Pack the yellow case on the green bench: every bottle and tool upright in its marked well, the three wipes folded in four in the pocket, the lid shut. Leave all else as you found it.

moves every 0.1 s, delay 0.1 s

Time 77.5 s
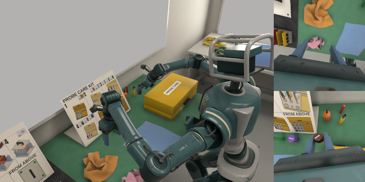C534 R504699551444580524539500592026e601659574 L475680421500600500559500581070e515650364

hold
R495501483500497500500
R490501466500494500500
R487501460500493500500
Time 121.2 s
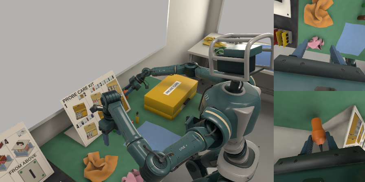C534 R482720575429568483523499403038e593666568 L475680422500600500559500581070e515650364

R512477503
R513477502
R514477500500501500500
R518475496500507500500
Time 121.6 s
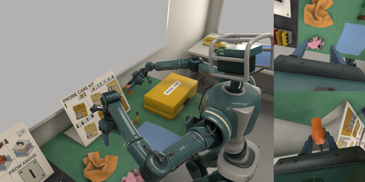C534 R487710576429568483523499403038e600659574 L475680422500600500559500581070e515650364

R522474491500512500500e525456509
R525475486500514500500e524449503
R525479483500514499500e518448495
R522484479499514499500e510452488
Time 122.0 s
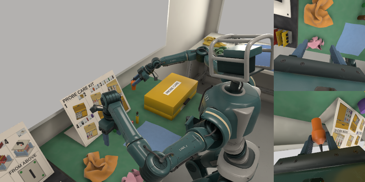C534 R496698571427568496506500400038e610638575 L475680421500600500559500581070e515650364

R518490476499514499500e505465488
R514495471499515499500e500484493
R511497468499516500500e495495495
R509499467500516501500
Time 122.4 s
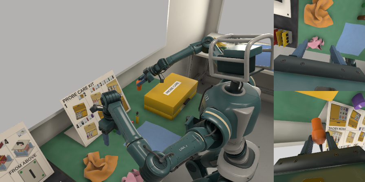C534 R504694559428569511484499401038e611629571 L475680422500600500559500581070e515650364

R508499465500516501500
R509500464500516501500
R509501465500516500500e475491479
R508504467500515500500e473492476
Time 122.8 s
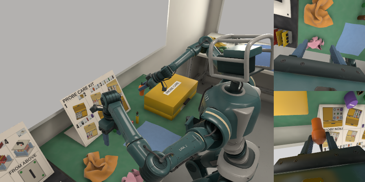C534 R508694544432568528461499408038e601626564 L475680422500600500559500581070e515650364

R508507469500515500500e472496475
R507514476499512500500e476502480
R505520484500506500500
R502524491500502500500
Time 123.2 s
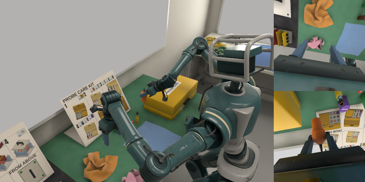C534 R511698531439568541444499417038e591626556 L475680421500600500559500581070e515650364

R501526496
R500526499
R500526500e490514497
R500526500
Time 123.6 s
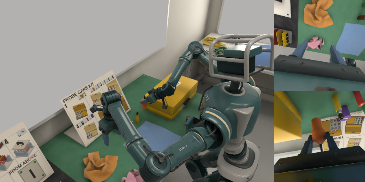C534 R511709530440568541443499418038e586633555 L475680422500600500559500581070e515650364

R499527500
R499527500
R500525500
R500519500e494510497
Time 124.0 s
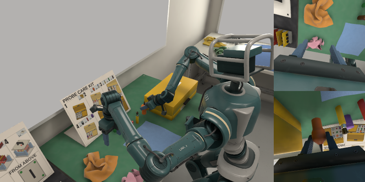C534 R511721530440568541443499418038e583641555 L475680422500600500559500581070e515650364

R500512500
R500507500
R500505500
R501505500
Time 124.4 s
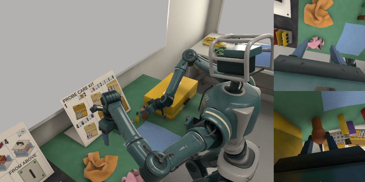C534 R511726530439568542443499418038e581643554 L475680422500600500559500581070e515650364

R501506500
R500507500
hold
hold
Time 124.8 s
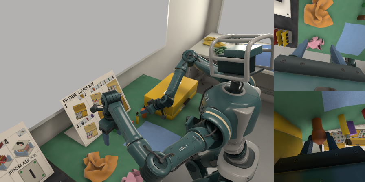C534 R511727530439567542443500418039e581643554 L475680421500600500559500580070e515650364

hold
R500504499499500499517
R500502499
hold
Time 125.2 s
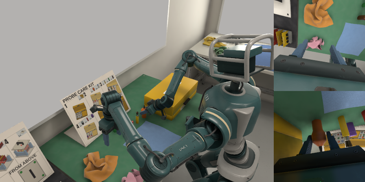C534 R511728530440568542443499418053e581644554 L475680422500600500559500581070e515650364

hold
hold
R500499500
hold
hold
